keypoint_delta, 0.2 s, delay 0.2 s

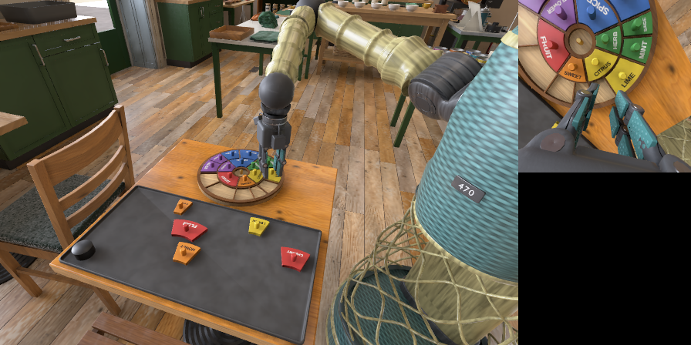R 49 470 639, 0 100 0, 96 0 29, 30. Base. Camera 1299, 2 61 80, 100 -3 0

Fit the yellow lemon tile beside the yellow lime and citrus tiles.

R488500417520501473479501528 B500500500
